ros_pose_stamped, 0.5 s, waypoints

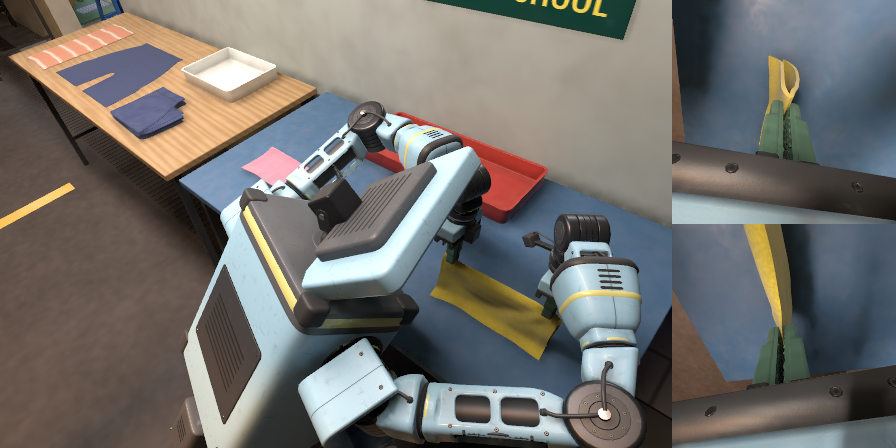R 503 -233 130, -9 -4 -99, 94 34 -10, 4. L 424 -17 131, -10 -3 -99, 94 34 -10, 4. Base. Camera -39 -564 945, 24 68 -70, 90 -43 -11
right_pose: {position: {x: 0.5029, y: -0.2333, z: 0.1304}, orientation: {x: -0.573, y: -0.818, z: 0.042, w: 0.027}}
right_gripper: {position: 0.0040}
left_pose: {position: {x: 0.4238, y: -0.0171, z: 0.1310}, orientation: {x: -0.575, y: -0.817, z: 0.040, w: 0.033}}
left_gripper: {position: 0.0041}
base: {forward: 0.0000, left: 0.0000, turn_left: 0.000}

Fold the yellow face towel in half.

right_pose: {position: {x: 0.5678, y: -0.2097, z: 0.0683}, orientation: {x: -0.567, y: -0.812, z: 0.118, w: 0.075}}
right_gripper: {position: 0.0000}
left_pose: {position: {x: 0.4888, y: 0.0067, z: 0.0684}, orientation: {x: -0.567, y: -0.810, z: 0.119, w: 0.086}}
left_gripper: {position: 0.0000}
base: {forward: 0.0000, left: 0.0001, turn_left: 0.000}
